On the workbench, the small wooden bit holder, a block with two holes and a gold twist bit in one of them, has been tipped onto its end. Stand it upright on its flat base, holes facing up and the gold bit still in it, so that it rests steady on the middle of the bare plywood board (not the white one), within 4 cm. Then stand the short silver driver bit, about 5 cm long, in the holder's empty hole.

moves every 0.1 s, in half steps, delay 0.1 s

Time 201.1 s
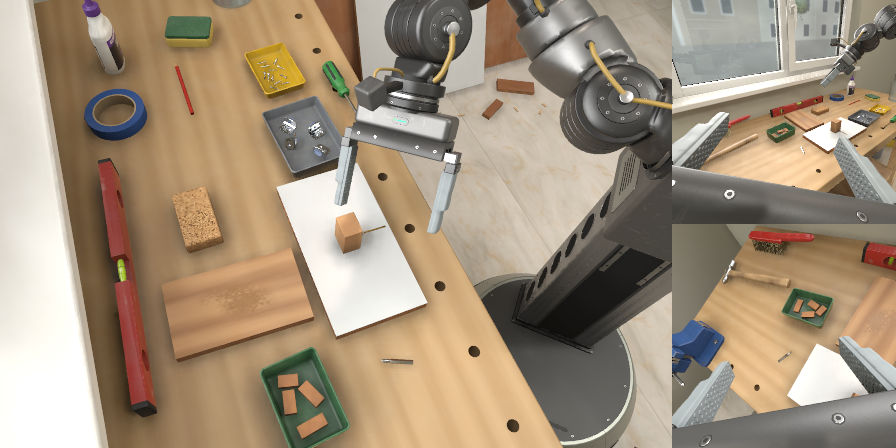C559 R515641333483573434412519544110e539596440 L619621268403507524525527593110e745610229

hold
R500496500 L500496500
R500490500e500490500 L500488500e500490500
R500478500e500478500 L500478500e500478500
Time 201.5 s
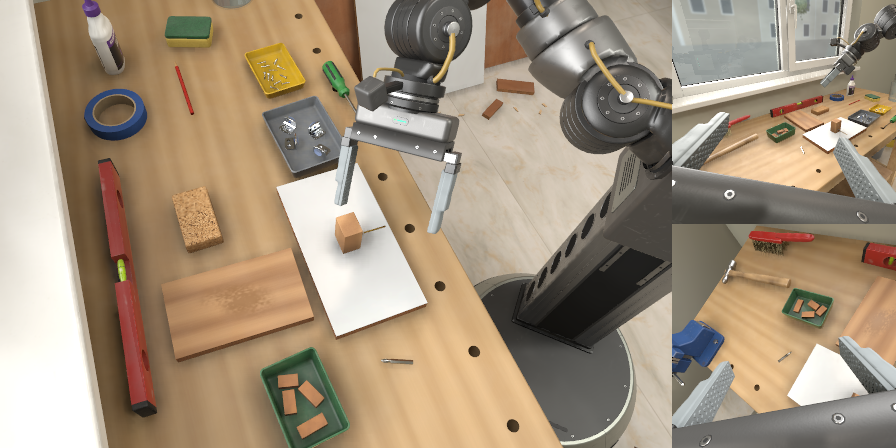C559 R515640333483573434412519544110e539596440 L619621268403507524525527593110e745610229

R500466500e500466500 L500466500e500466500
R500456500e500458500 L500458500e500458500
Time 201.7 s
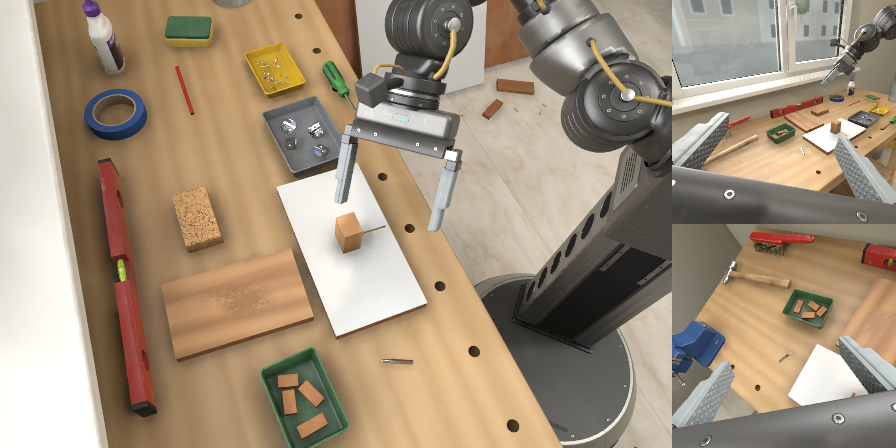C559 R515638333483573434412519544110e539593440 L619619268403507524525527593110e745607229

R500446500e502450500 L500446500e502450502
R500444500e502448500 L502444500e502446502
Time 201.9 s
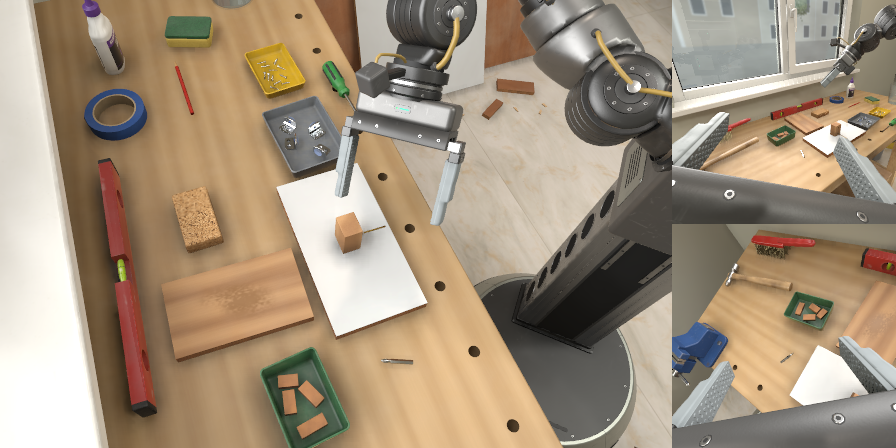C559 R515635333483573434412519544110e539590440 L619615268403507524525527593110e745604229

R502446500e502450500 L502446500e502448502
R502450500e500452500 L500450500e500450500
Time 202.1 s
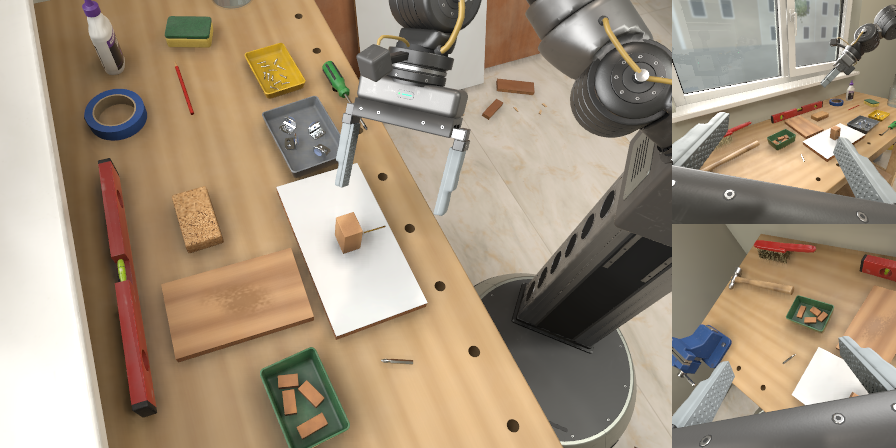C559 R515629333483573434412519544110e539585440 L619610268403507524525527593110e746599230

R500452500e500454500 L500454500e500454500
R500456500e500456500 L500456500e500456500
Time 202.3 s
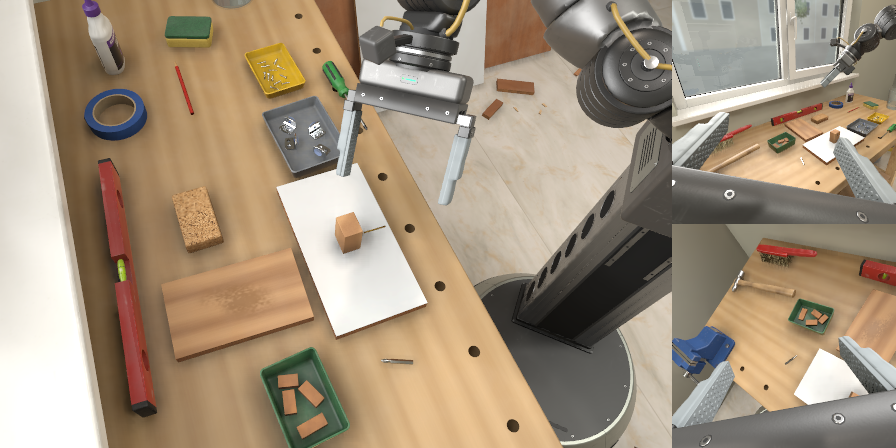C559 R515624333483573434412519544110e539581440 L619605268403507524525527593110e746594230

R500458500e500456500 L500458500e500458500
R500456500e500456500 L500456500e500456500
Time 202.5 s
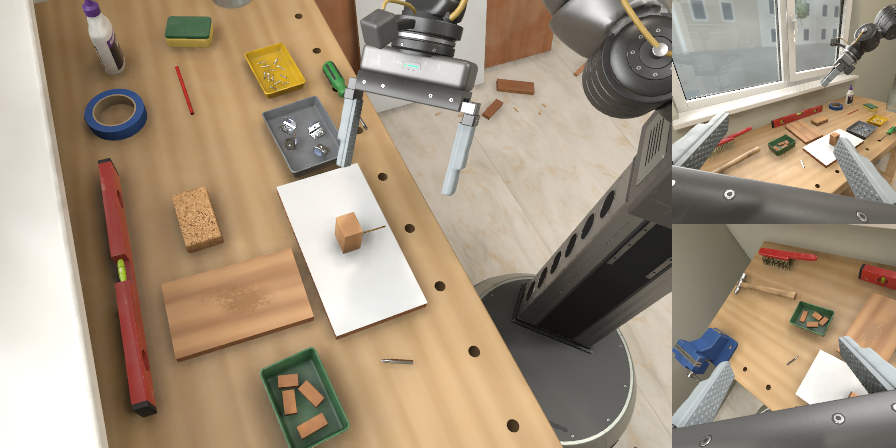C559 R515619333483573434412519544110e539576440 L619600268403507524525527593110e746590230

R500456500e500456500 L500456500e500456500
R500456500e500458500 L500458500e500456500
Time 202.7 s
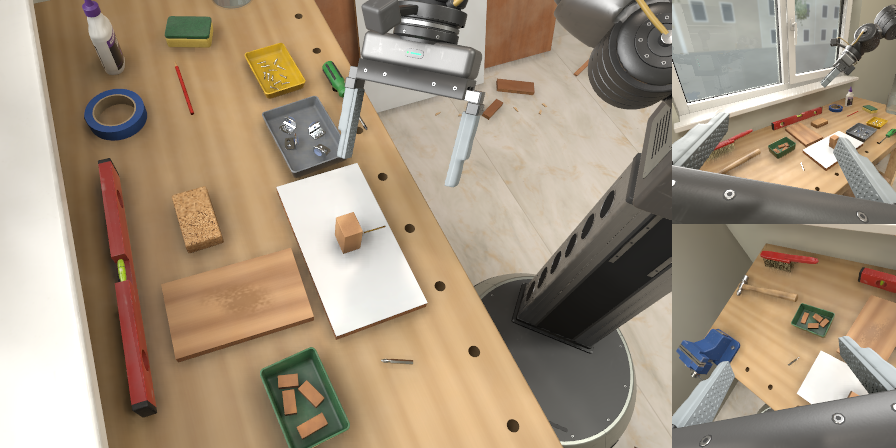C559 R515615333483573434412519544110e539572440 L619596268403507524525527593110e746586230

R500458500e500458500 L500458500e500458500
R500458500e498458500 L500458500e500458500
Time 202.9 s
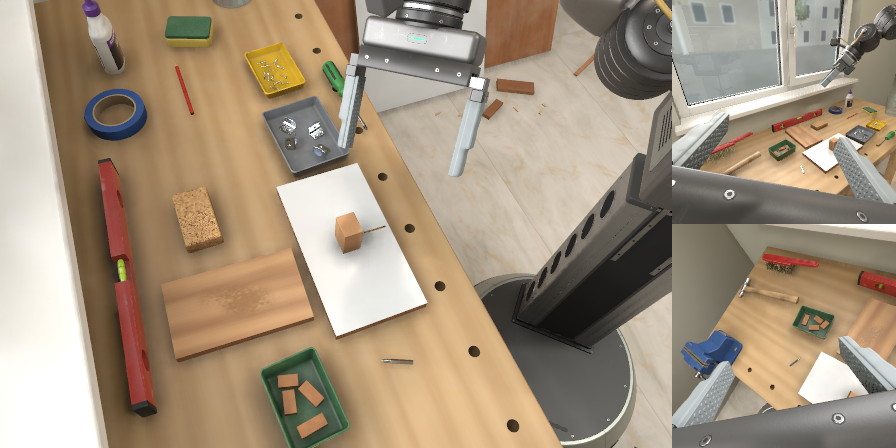C559 R515610333483573434412519544110e539566440 L619591268403507524525527593110e746579230

R500456500e498456500 L500456500e500456500
R500454500e500454500 L500454500e500454500
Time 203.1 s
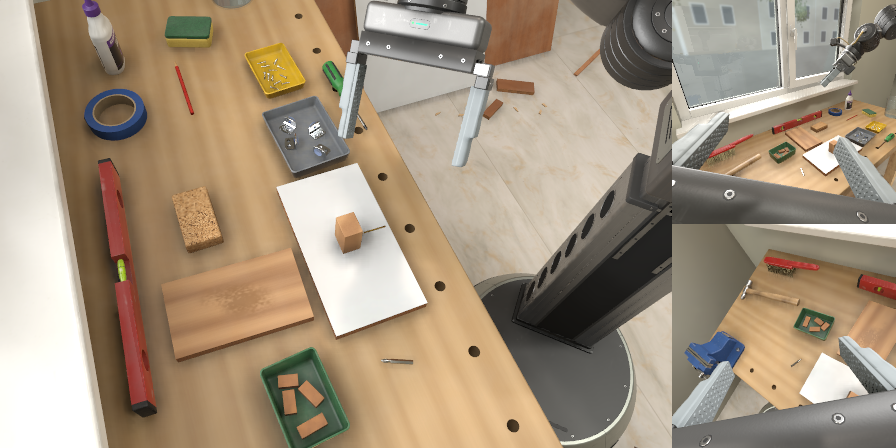C559 R515606333483573434412519544110e539562440 L619587268403507524525527593110e746575230

R500458500e500456500 L500458500e500458500
R502458500e500458500 L500458500e500458500
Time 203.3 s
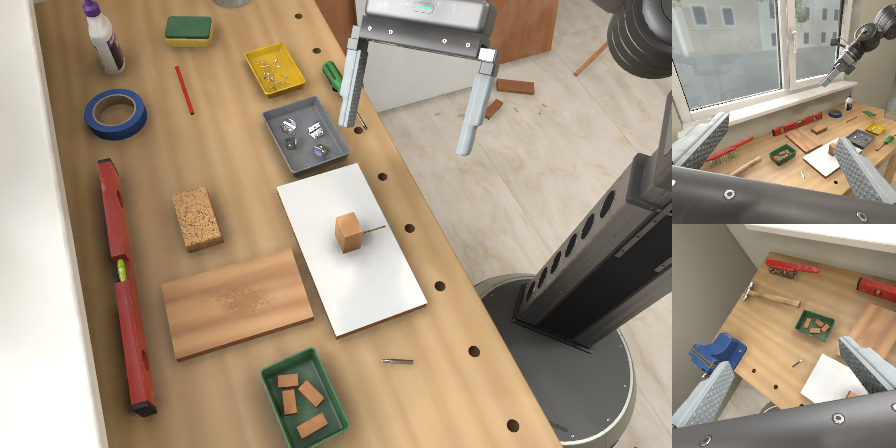C559 R515603333483573434412519544110e539559440 L619584268403507524525527593110e746573230

R502458500e500458500 L500458500e500458500
R500456500e500456500 L500456500e500456500
